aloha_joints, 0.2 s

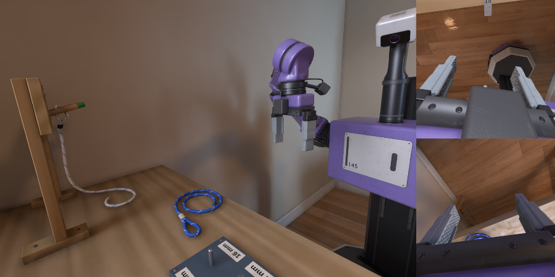R joints 133 6 76 62 86 129 -171, 488 6 145, 0 0 -100, 0 100 0, 94. L joints 168 -13 -33 88 52 -108 3, 442 365 155, 0 0 -100, 0 -100 0, 94. Torso joints 451. Base. Camera 875 413 284, -34 -92 -21, -93 36 -8
[2.934, -0.230, -0.584, 1.539, 0.908, -1.884, 0.045, 1.00, 2.321, 0.098, 1.326, 1.076, 1.493, 2.253, -2.982, 1.00, 0.451, 0.000, 0.000, 0.000]

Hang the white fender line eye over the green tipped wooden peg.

[2.938, -0.231, -0.585, 1.542, 0.907, -1.886, 0.044, 1.00, 2.323, 0.097, 1.327, 1.078, 1.493, 2.253, -2.980, 1.00, 0.451, 0.055, 0.003, 0.119]
